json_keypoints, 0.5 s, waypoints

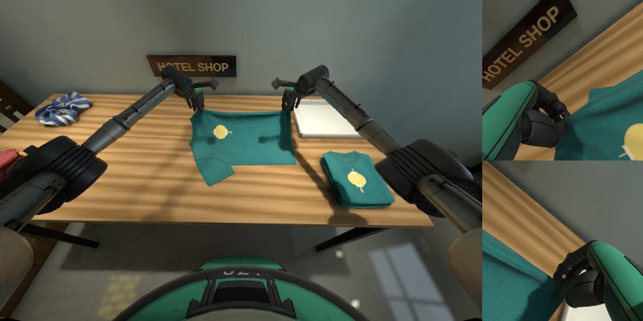R 703 -192 902, 5 1 -100, 100 2 5, 0, tips 17 49 120, 23 58 125, 4 54 124, -13 52 122, -28 54 109. L 696 171 904, 6 0 -100, -100 -2 -6, 0, tips 16 -46 122, 20 -59 125, 4 -55 123, -12 -53 122, -27 -55 109. Base. Head 0 48. Camera 117 0 1323, 60 0 -80, 0 -100 0
{"right": {"points": [696.3, -193.0, 1021.6, 692.8, -192.6, 901.3, 712.8, -192.2, 902.4], "thumb": [16.8, 49.4, 120.0], "index": [22.9, 57.8, 125.2], "middle": [3.5, 54.0, 123.6], "ring": [-12.7, 52.2, 121.6], "little": [-27.8, 53.8, 109.3]}, "left": {"points": [688.5, 171.4, 1023.9, 686.2, 171.0, 903.5, 706.2, 171.5, 904.8], "thumb": [16.0, -45.9, 121.7], "index": [20.3, -58.9, 125.4], "middle": [3.9, -55.3, 123.3], "ring": [-12.4, -53.1, 121.9], "little": [-27.2, -55.2, 109.5]}, "base": [0.0, 0.0, 0.000], "head": [0.001, 0.839]}

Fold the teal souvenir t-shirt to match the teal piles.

{"right": {"points": [690.8, -185.0, 1089.6, 699.0, -184.6, 969.5, 718.8, -184.4, 972.5], "thumb": [18.8, 67.4, 111.0], "index": [20.4, 41.3, 118.1], "middle": [4.5, 49.1, 121.6], "ring": [-12.6, 51.6, 121.6], "little": [-27.7, 53.8, 109.3]}, "left": {"points": [687.1, 178.5, 1091.2, 696.9, 178.0, 971.1, 716.8, 178.1, 974.5], "thumb": [18.6, -67.2, 110.4], "index": [19.9, -42.2, 119.0], "middle": [4.6, -50.8, 121.3], "ring": [-12.4, -53.1, 122.0], "little": [-27.1, -55.2, 109.5]}, "base": [0.1, -0.2, 0.000]}
